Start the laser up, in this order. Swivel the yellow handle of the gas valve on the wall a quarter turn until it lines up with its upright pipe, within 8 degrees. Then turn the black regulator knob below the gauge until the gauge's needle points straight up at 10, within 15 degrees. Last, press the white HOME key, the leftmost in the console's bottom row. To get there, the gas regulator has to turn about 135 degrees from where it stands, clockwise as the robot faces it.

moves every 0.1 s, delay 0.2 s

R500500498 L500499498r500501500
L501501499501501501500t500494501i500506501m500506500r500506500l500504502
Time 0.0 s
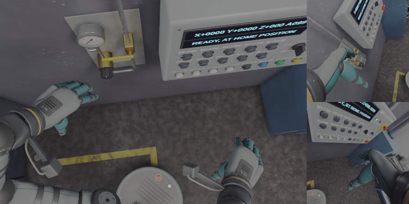C578 R546669246500600500562500579096t515488623i521606624m504606625r487607622l472604602e572640176 L452654275500600500438500421096t515512623i521394624m504394625r487393622l472396602e405656227

L503504501501503503500t500489501i500511501m500512500r500512500l500509504
L506508504502506507500t500488501i500512501m500512500r500512500
L510513508503510512500t500488500i500512500m500512500r500512500l500504502
L513518512505513517500t500488500i500511500m500512500r500512500l501506503
L514523515506516520500t500488500i500510500m500512500r500512500l501511503
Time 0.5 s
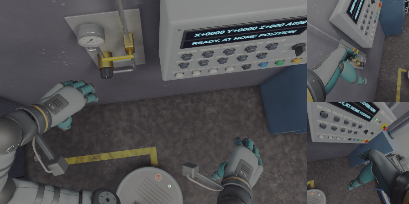C578 R546669246500600500562500579096t515488623i521606624m504606625r487607622l472604602e572640176 L453657277492600502433496426078t515500624i521407626m504406625r488406622l472404606e406655228

L514527516506519522500t500488500i500511500m500512500r500512500l501515502
L513528517506520522500t500499500i500501500m500501500r500505500l500509500
L511528517507519522500t500492499i500504499m500502499r500504500l500506500
L510529517507519522500t500499500i500504500m500503500r500503500l500501500
L509529516507519523500t500497500i500505500m500505500l500503500
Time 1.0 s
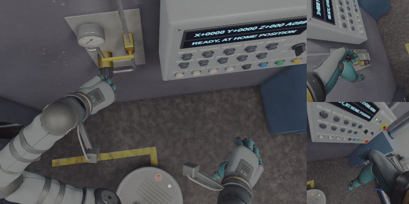C578 R546669246500600500562500579096t515488623i521606624m504606625r487607622l472604602e572640176 L459671288457588520418472450051t515486624i521420626m504420625r488422622l473420609e411652235

L508528516507519523500i500501500m500500501
L506528517506520523500t501487498i500506499m500502499
L504528517506520523500t500498500i500501500m500502500
L503528516507520523500t500495500i500504500m500503500
L502527515507520523500t499505501i500498501m500501501
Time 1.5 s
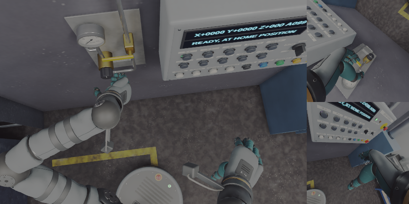C578 R546669246500600500562500579096t515488623i521606624m504606625r487607622l472604602e572640176 L462686299436559549424440475036t516476624i521428625m504424625r488425622l473423609e417649242

L501525515506520523500i500498500
L500524515506520523500
L499523515507520523500
L498521515507520523500
L497519514507520524500
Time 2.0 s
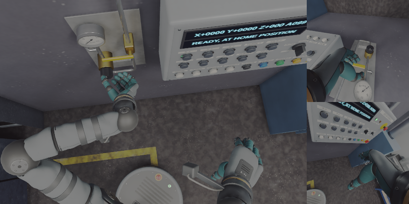C578 R546669246500600500562500579096t515488623i521606624m504606625r487607622l472604602e572640176 L463699310442523578452413490040t515480624i521426625m504426626r488425622l473423609e422649248

L497516513507520524500
L496514515506520523500
L495512517506519522500
L495508518504514516500
L496502518502507508500t500499500m500502499r500501500l500501500
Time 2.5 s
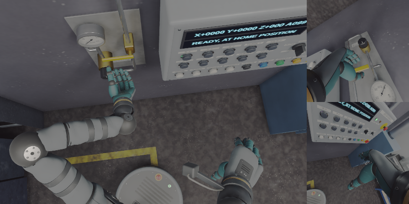C578 R546669246500600500562500579096t515488623i521606624m504606625r487607622l472604602e572640176 L462708320472493596491401490040t515481624i521426625m504426626r488425622l473423609e425650252

L497498517t500493500i500506500m500507499r500506500l500506500
L498497513t500488500i500511500m500512500r500512500l500512500
L498497508t500488500i500512500m500512500r500512500l500512500
L499498505t500489500i500511500m500507500r500511500l500511500
L499499502t501495498i500501499m500499499r500503500l500503500
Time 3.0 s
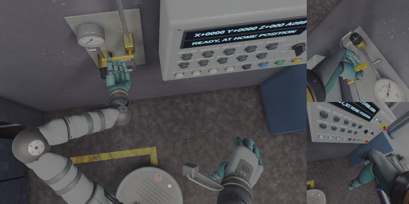C578 R546669246500600500562500579096t515488623i521606624m504606625r487607622l472604602e572640176 L460708329483487598502401487023t515472625i521434625m504435626r488434622l472432609e426652254

Lt502486494i500503497m500499498
Lt503478491i499506497m500502498
Lt503476490i499508497m500504498r500501499
Li500509497r500502499
Lt502478492i500513496m500506499r501505498l500502500
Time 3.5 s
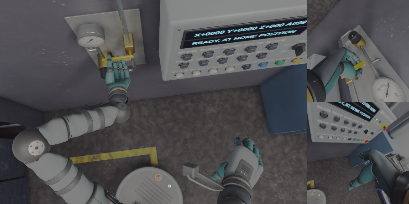C578 R546669246500600500562500579096t515488623i521606624m504606625r487607622l472604602e572640176 L460708331483487598502401487011t516465623i521439624m504439624r487438622l472437609e426652254

Lt502479492m500506499
Lt502478491i499514495l500503500
L500503496500500496500t502477491i499515495m500505498r500504499l500503500
L501506496501500491500
L501510496501500486500t502476490
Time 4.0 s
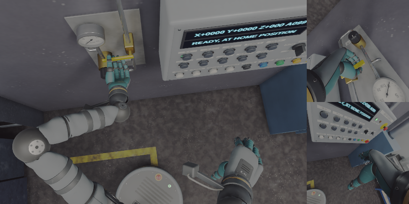C578 R546669246500600500562500579096t515488623i521606624m504606625r487607622l472604602e572640176 L460708331483487598501401487008t516464623i520440624m504442624r488440621l472439609e426652254

L502512496501500482500i500513495l501502499
L504513496501500480500t502477491i500512496m501503499
L504514497501500480500
L505513497502500480500t502478492i500511496l500501500
L506513497502500480500
